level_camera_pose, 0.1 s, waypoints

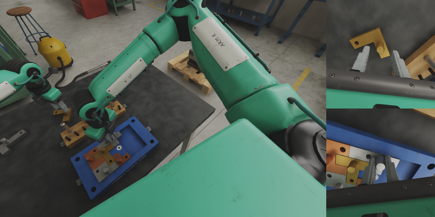R -211 517 250, 1 100 -1, 34 0 94, 19. L -469 505 387, 0 100 1, 95 0 -32, 45. Base. Camera 571, 0 79 61, 100 0 0
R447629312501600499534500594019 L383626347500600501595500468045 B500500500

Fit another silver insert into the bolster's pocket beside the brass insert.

R447629312501600499534500594000 B500500499
